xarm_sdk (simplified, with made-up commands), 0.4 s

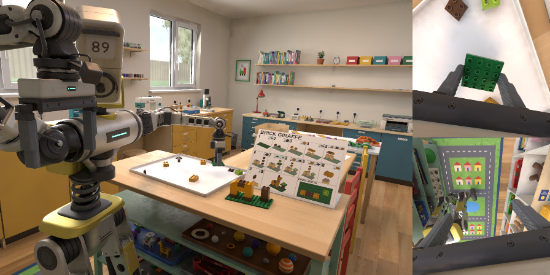R 279 -373 382, 0 0 -100, 0 -100 0, 110. L 262 624 80, 0 0 -100, 48 -88 0, 63. Base. Camera 657 -727 514, -32 92 -21, 94 33 4
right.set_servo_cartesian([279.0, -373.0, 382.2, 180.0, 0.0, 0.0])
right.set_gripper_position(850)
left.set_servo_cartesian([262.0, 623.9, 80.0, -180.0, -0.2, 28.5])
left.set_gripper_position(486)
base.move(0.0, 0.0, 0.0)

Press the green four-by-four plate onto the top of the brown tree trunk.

right.set_servo_cartesian([279.1, -372.9, 382.2, 180.0, 0.0, 0.0])
left.set_servo_cartesian([338.2, 565.4, 105.6, -179.8, 0.0, 19.0])
left.set_gripper_position(409)
